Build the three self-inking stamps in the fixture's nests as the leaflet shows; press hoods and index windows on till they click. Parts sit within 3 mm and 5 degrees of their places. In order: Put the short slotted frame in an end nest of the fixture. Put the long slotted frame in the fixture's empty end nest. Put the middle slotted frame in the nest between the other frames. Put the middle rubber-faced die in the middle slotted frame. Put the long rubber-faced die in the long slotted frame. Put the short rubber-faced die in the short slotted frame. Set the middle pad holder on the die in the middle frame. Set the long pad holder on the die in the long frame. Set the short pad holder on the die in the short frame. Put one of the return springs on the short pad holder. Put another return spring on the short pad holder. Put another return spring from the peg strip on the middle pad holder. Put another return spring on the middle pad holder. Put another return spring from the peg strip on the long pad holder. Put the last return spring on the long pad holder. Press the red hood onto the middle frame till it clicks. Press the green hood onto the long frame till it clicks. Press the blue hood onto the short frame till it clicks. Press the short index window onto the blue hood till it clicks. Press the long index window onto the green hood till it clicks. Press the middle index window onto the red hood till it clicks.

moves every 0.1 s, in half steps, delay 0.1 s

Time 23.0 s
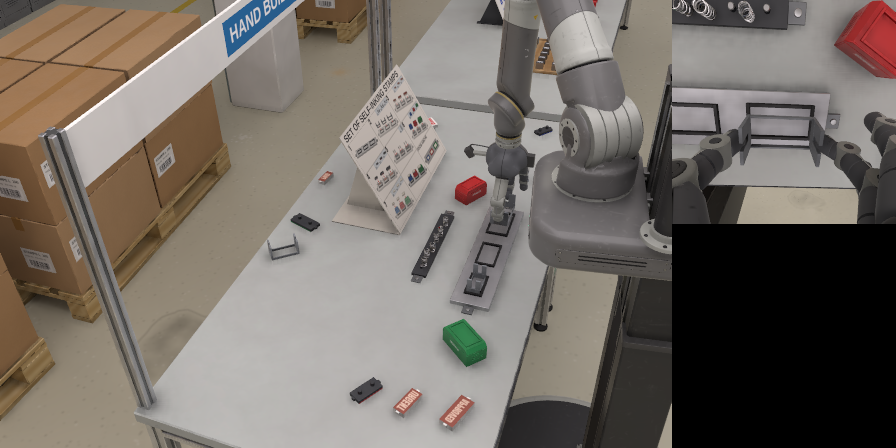C537 R583769620501600501540499592079t500445676i530594676m500546678r470594676e588603603

R496516498501500502500
R495530497504500502500
R499528498
R500518500
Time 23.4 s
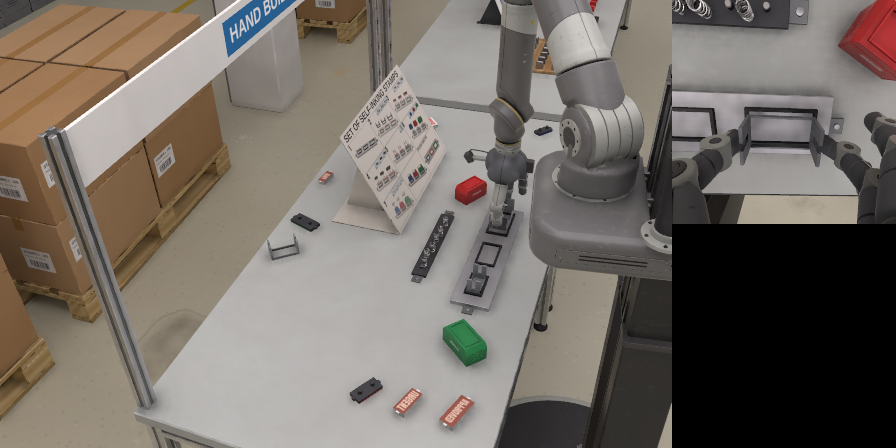C537 R583773619500600503540498592079t500445676i530594676m500546678r470594676e586606605

R500512500
R500508500
hold
R500502500
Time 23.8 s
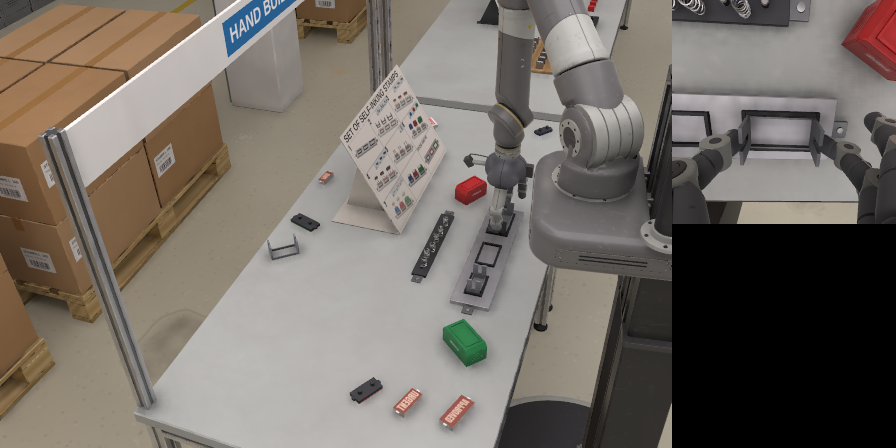C537 R583776619500600503540497592078t500445676i530594676m500546678r470594676e584608607

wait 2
Rt500508500m500488499
Rt500503500m500496500
Rt500499500m500501500
Rt500498500m500502500
Rt500497501m500503500
Rt500497501m500503500
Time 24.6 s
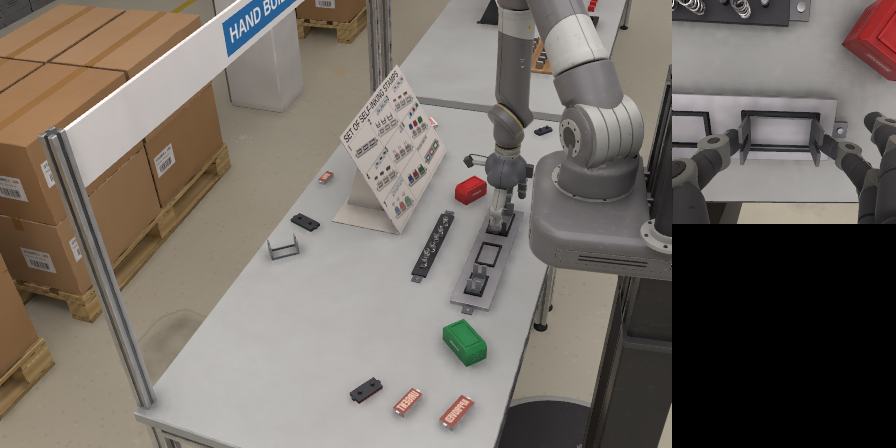C537 R583776619500600503540497592082t500443676i530594676m500548678r470594676e584609607

hold
Rt500495500i500514493m500509500r500514493
Rt500494500i500520489m500511500r500517491
Rt500495499i500520488r500517490
Rt500498499i500516489r500516489
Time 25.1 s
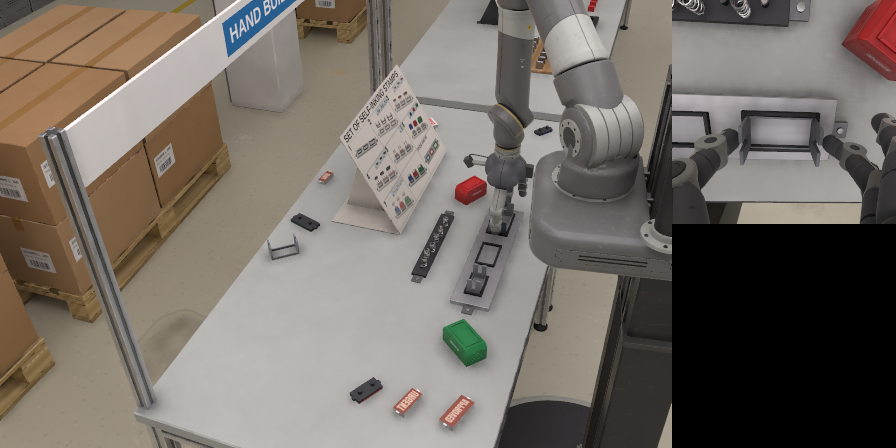C537 R583776619500600503540497592095t500438677i530605671m500556678r470604672e584609607

Rt500501499i500512491r500514490
R500498500i500509493r500511492
R500484500t500501500r500506495
R497468497500494500500t500502500m500496500
